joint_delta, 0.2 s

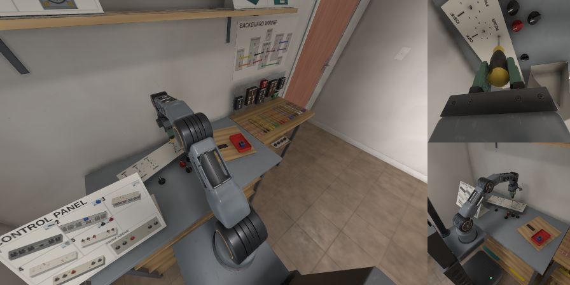R joints 0 46 59 0 75 88, 646 -1 236, 0 -1 -100, -100 -4 0, 32. Torso joints 580. Base. Camera 8 122 750, 59 -39 -71, -54 -84 0

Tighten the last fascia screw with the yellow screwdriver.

R497497491500511448491 B500500500
